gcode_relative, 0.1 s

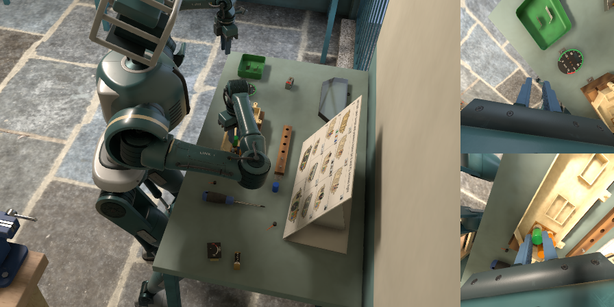R 312 30 93, 0 0 -100, 83 56 0, 20. L 270 450 150, 1 0 -100, 46 -89 1, 22. Base. Camera 283 -1110 1256, 1 68 -74, 100 2 3

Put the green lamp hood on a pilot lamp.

T1 G91 G1 X0.1 Y-0.1 Z-3.2 A0.0 B0.0 C0.0 S15.6
